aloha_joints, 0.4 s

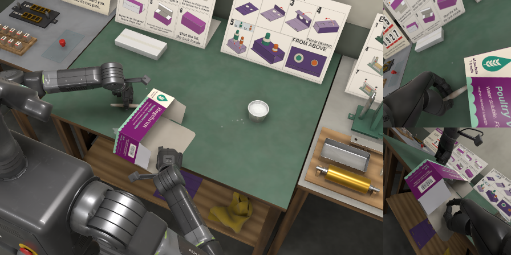R joints 7 46 -41 125 13 -50 36, 370 -132 794, 16 14 -98, 89 41 21, 0, tips 32 78 95, 29 110 121, 5 40 64, -10 38 59, -22 37 54. L joints 62 23 -73 86 38 -88 82, 528 95 833, -19 -9 -98, -90 -39 21, 8, tips 15 -35 124, 24 -58 125, 5 -59 125, -10 -42 56, -22 -42 51. Torso joints 310. Base. Camera -232 -493 1976, 54 24 -81, 42 -91 1
[1.089, 0.400, -1.280, 1.496, 0.667, -1.539, 1.434, 0.09, 0.015, -0.035, 0.124, 0.024, -0.058, 0.125, 0.005, -0.059, 0.125, -0.010, -0.042, 0.056, -0.022, -0.042, 0.051, 0.124, 0.796, -0.719, 2.185, 0.235, -0.875, 0.631, 0.00, 0.032, 0.078, 0.095, 0.029, 0.110, 0.121, 0.005, 0.040, 0.064, -0.010, 0.038, 0.059, -0.022, 0.037, 0.054, 0.310, 0.000, 0.000, 0.000]

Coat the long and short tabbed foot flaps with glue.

[1.086, 0.418, -1.276, 1.503, 0.669, -1.532, 1.425, 0.00, 0.016, -0.045, 0.121, 0.023, -0.052, 0.123, 0.005, -0.054, 0.123, -0.011, -0.042, 0.057, -0.021, -0.041, 0.051, 0.130, 0.796, -0.725, 2.180, 0.243, -0.889, 0.626, 0.00, 0.033, 0.078, 0.095, 0.028, 0.102, 0.124, 0.005, 0.040, 0.064, -0.010, 0.038, 0.059, -0.022, 0.037, 0.054, 0.310, 0.000, 0.000, 0.000]
